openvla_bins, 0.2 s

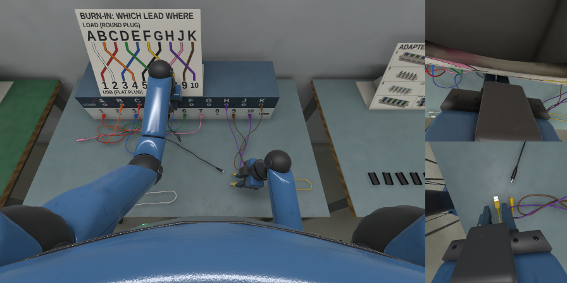R 105 150 762, -38 40 84, 9 -88 46, 26. L -168 -152 850, 0 33 95, 100 0 1, 9. Base. Head 0 62. Camera 803, 0 -47 -88

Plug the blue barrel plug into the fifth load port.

128 128 128 128 128 128 71 127 131 127 128 128 128 0 128 128 128 128 128
